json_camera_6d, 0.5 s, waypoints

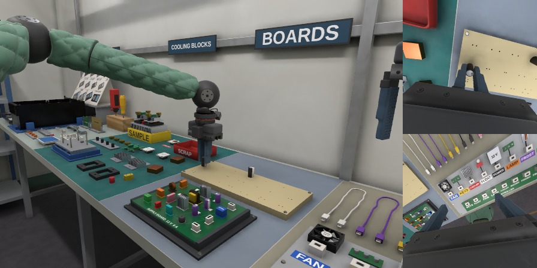R 295 8 318, -2 97 23, 49 21 -85, 110. L 10 81 834, -1 97 23, 72 17 -67, 17. Camera 308, 1 -97 -23
{"right": {"position": [0.295, 0.008, 0.318], "rotation": [0.873, -0.097, 0.477, 0.487, 0.207, -0.849], "gripper": 0.110}, "left": {"position": [0.010, 0.081, 0.834], "rotation": [0.696, -0.154, 0.702, 0.718, 0.169, -0.675], "gripper": 0.017}}

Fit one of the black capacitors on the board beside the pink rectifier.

{"right": {"position": [0.295, 0.008, 0.318], "rotation": [0.873, -0.099, 0.477, 0.487, 0.208, -0.848], "gripper": 0.110}, "left": {"position": [0.000, 0.070, 0.791], "rotation": [0.964, -0.045, 0.260, 0.264, 0.222, -0.939], "gripper": 0.000}}
